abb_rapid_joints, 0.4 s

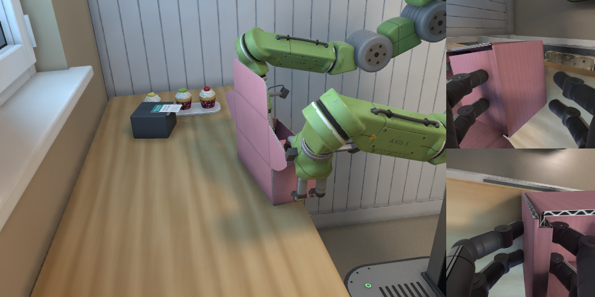R joints -4 -13 69 48 51 -132 -47, 506 -154 835, 0 5 -100, -17 98 5, 3, tips 18 -1 142, 18 18 141, -18 18 141, -18 -1 142. L joints 11 -12 51 72 105 -149 -24, 466 111 882, -1 -65 -76, 2 76 -65, 70, tips 18 43 147, 18 -43 146, -18 -45 146, -18 42 147. Torso joints 686. Base. Camera 685 813 1326, -8 -88 -46, -99 12 -6
T_ROB_R: MoveAbsJ [-4.0,-12.6,68.9,48.3,51.5,-131.9,-47.0], vmax, fine, tool0;
T_ROB_R: g_MoveTo 3.3;
T_ROB_R: Set_thumb [18.2,-1.3,141.8];
T_ROB_R: Set_index [18.4,18.0,141.2];
T_ROB_R: Set_middle [-18.4,17.8,141.4];
T_ROB_R: Set_ring [-18.4,-1.4,141.9];
T_ROB_L: MoveAbsJ [11.0,-12.3,50.9,72.2,105.0,-149.4,-23.9], vmax, fine, tool0;
T_ROB_L: g_MoveTo 70.4;
T_ROB_L: Set_thumb [18.2,43.2,146.8];
T_ROB_L: Set_index [18.4,-43.2,146.4];
T_ROB_L: Set_middle [-18.4,-44.8,146.4];
T_ROB_L: Set_ring [-18.4,42.4,146.8];
Set_torso [685.9];
Set_base [0.0,0.0,0.0];

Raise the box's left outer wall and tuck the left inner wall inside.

T_ROB_R: MoveAbsJ [-4.2,-12.5,68.1,48.3,50.9,-131.3,-47.4], vmax, fine, tool0;
T_ROB_R: g_MoveTo 0.0;
T_ROB_R: Set_thumb [18.2,15.0,131.5];
T_ROB_R: Set_index [18.4,-2.8,133.2];
T_ROB_R: Set_middle [-18.4,-4.0,132.5];
T_ROB_R: Set_ring [-18.4,24.8,123.5];
T_ROB_L: MoveAbsJ [3.1,-13.1,47.0,79.8,88.1,-142.1,-21.7], vmax, fine, tool0;
T_ROB_L: g_MoveTo 69.5;
T_ROB_L: Set_thumb [18.2,43.4,146.9];
T_ROB_L: Set_index [18.4,-43.3,146.8];
T_ROB_L: Set_middle [-18.4,-42.1,146.3];
T_ROB_L: Set_ring [-18.4,42.8,146.4];
